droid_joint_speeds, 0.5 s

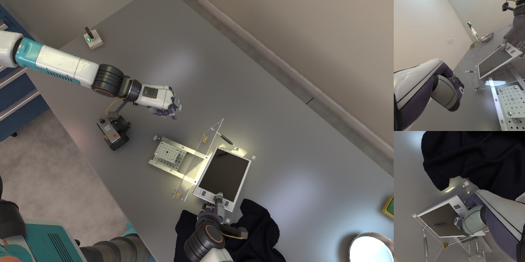R joints 90 54 -122 130 -143 46 58, 435 -107 77, 71 59 -38, -28 -26 -93, 1, tips 18 47 116, 22 64 123, 4 62 123, -12 61 120, -28 100 99. L joints 111 66 -133 119 76 -8 15, 478 159 162, 16 -30 -94, -67 66 -33, 0, tips 22 -44 80, 18 -50 119, 6 -36 87, -9 -31 78, -20 -32 71. Torso joints 495. Camera 362 -181 886, 18 32 -93, 76 -64 -8

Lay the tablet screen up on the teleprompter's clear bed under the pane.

[-0.07, 0.02, 0.03, -0.03, -0.02, -0.02, -0.03, 1.00, -0.001, -0.003, 0.004, -0.001, 0.006, 0.003, 0.000, 0.000, 0.000, -0.001, -0.002, 0.000, 0.000, 0.000, 0.000, 0.00, 0.00, 0.01, 0.00, -0.01, -0.01, 0.01, 1.00, 0.000, 0.000, 0.000, 0.000, 0.000, 0.000, 0.000, 0.000, 0.000, 0.000, 0.000, 0.000, 0.000, 0.000, 0.000, -0.001]
